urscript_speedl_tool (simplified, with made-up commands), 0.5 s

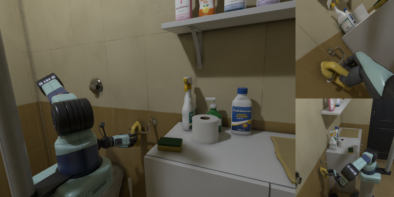R -120 431 1015, 48 19 86, 88 -9 -47, 21, tips 15 27 124, 22 64 126, 4 63 126, -12 61 122, -28 60 109. Camera 1148, -1 20 98, 100 6 0

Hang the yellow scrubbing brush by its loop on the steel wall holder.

speedl(in_tool([-0.034, 0.017, -0.003, 0.00, 0.00, 0.00]), a=5)
rq_move(240)
set_thumb([0.000, 0.000, 0.000])
set_index([0.000, 0.000, 0.000])
set_middle([0.000, 0.000, 0.000])
set_ring([0.000, 0.000, 0.000])
set_little([0.000, 0.000, 0.000])
